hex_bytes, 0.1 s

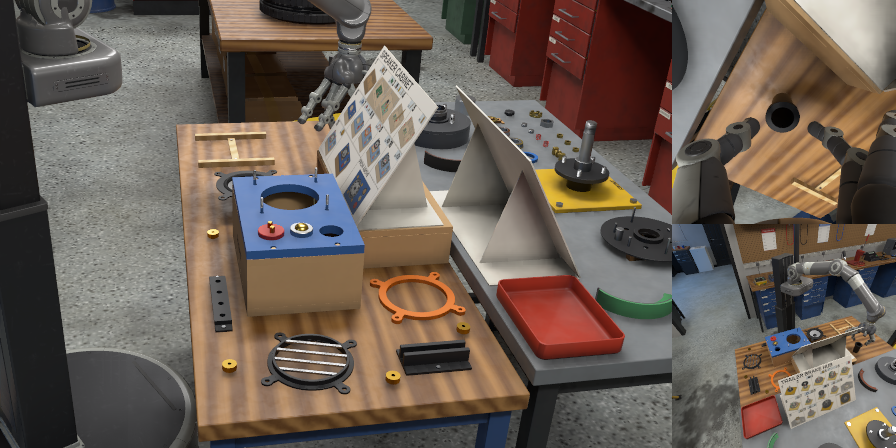R 58 766 2038, -2 100 -2, -70 -3 -71, 65, tips 0 -45 176, 30 125 157, 0 43 178, -30 124 156. Base. Camera 1694, 2 47 88, 100 -5 0

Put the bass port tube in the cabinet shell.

8057FA848800800800916800800800800800800800800800800800800800800800
